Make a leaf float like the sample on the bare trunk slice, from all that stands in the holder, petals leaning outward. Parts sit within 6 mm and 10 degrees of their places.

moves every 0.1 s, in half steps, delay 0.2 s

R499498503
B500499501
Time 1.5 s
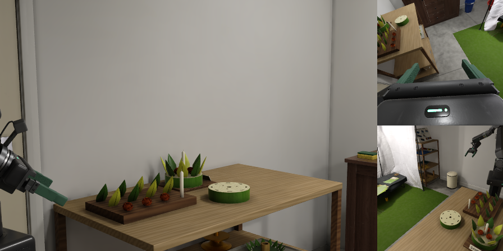C507 R427571515567558547550512414110e364474554

B499497504
B497493507
B496489511
R501500502 B494485514
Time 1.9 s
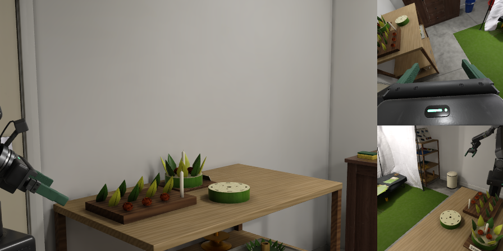C507 R428571516566558548551512415110e365474554

B493482518
B492479522
B491475526
B490472529
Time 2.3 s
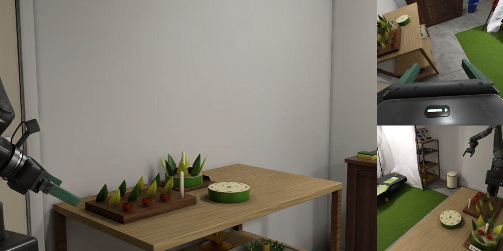C507 R435571514564558551555512417110e369474550

B489468532
B488465535
B487462538
B486459542
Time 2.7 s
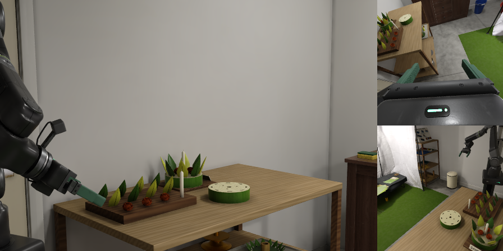C507 R448571512559558556562512422110e379474542

B485456545
B484453548
B483450550
B482448553
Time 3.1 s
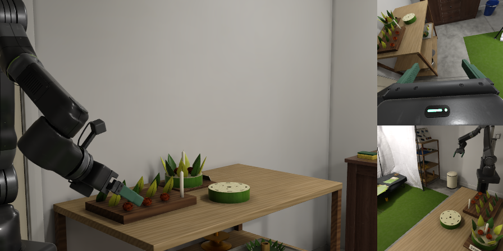C507 R467571512552558563572512431110e394474533

B482445555
B481443558
B480440560
B480438562
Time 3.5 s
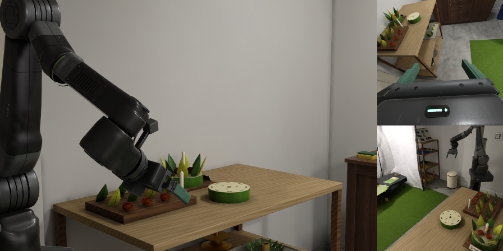C507 R491571514541558571582512443110e414474524

B480436564
B479435566
B479434568
B478432569
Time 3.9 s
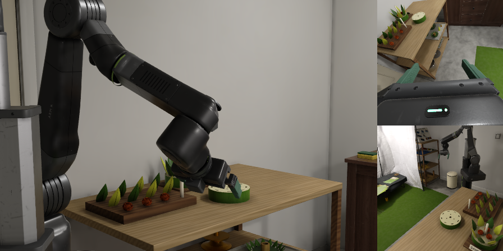C507 R518571522527558577591512460110e440474518

B478430570
B478429571
B478428572
B477428573
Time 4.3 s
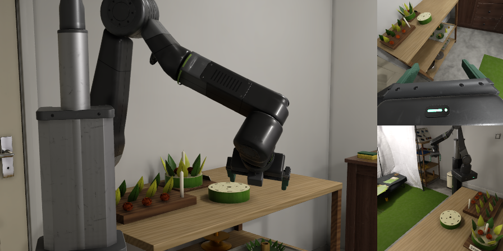C507 R545571537510558581597512480110e470474516

B477427573
B477427573
B477427574
B477427574
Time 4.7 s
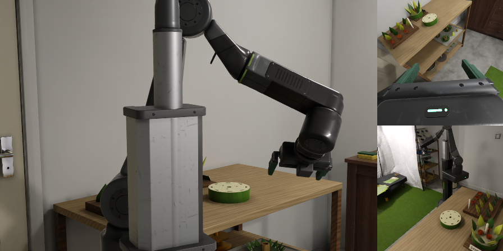C507 R569571558492558581599512501110e501474521

B477426574
B477427573
B477428573
B477429572
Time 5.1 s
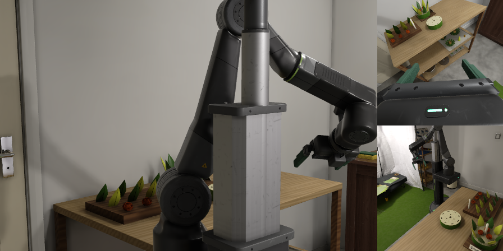C507 R589571584474558577597512523110e530474534

B478429571
B478430570
B478432569
B479433567
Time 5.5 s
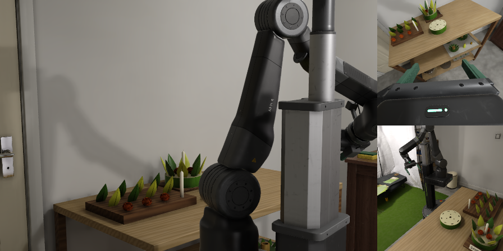C507 R602571613458558570589512543110e556474551

B479435566
B480437564
B480439562
B481440560
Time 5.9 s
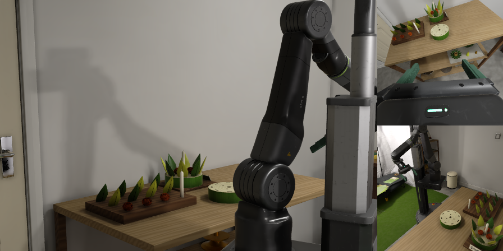C507 R608571643445558560579512561110e576474573

B481443558
B482445555
B482448552
B483451550
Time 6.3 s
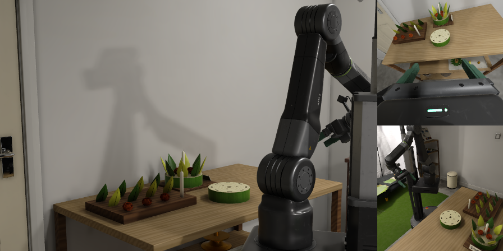C507 R609571669435558550567512574110e589474595

B484454548
B485456545
B486459541
B487462538
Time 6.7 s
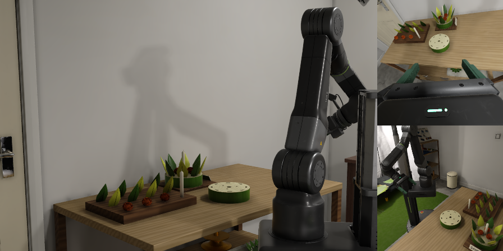C507 R606571691429558539555512583110e598474615

B488465535
B489469532
B490472528
B491476525
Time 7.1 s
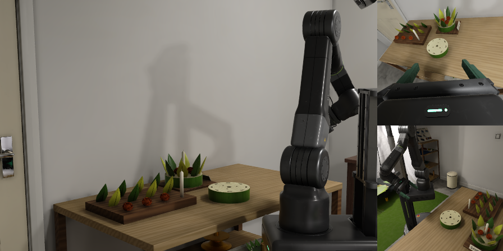C507 R601571707425558531546512588110e602474631

B492479522
B493483518
B495486514
B496489511
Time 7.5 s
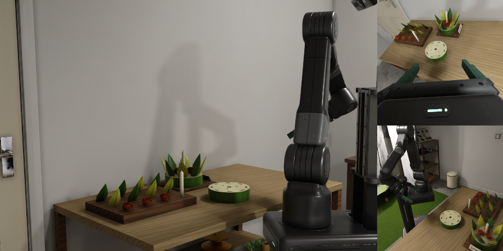C507 R597571717423558526539512591110e604474642

B497493507
hold
hold
hold
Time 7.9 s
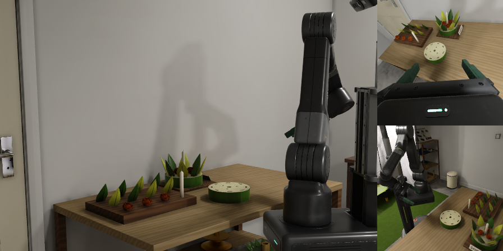C507 R596571721422558523536512592110e604474647

hold
hold
R486496494500498500494
R469492487502494499482
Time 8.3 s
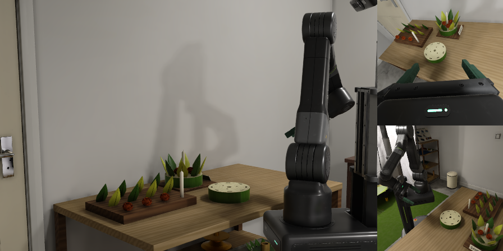C507 R596571721422558524536512592110e604474647

R442490476502490499500
R419492469502486499469
R403498463503486497500
R396506461503486497488
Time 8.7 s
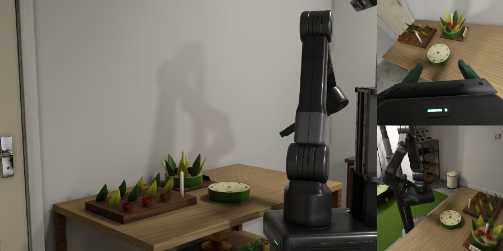C507 R587570718421558520531511594082e601473645

R393512458504486499500
R393516458504486499488
R394518458501484497500
R394520458499482498488
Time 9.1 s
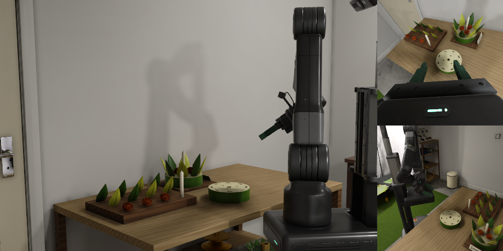C507 R565572710420559513521508597057e594471638

R395522460501480497500
R394524458501478497500
R396526457499478498500
R397528459499480498500
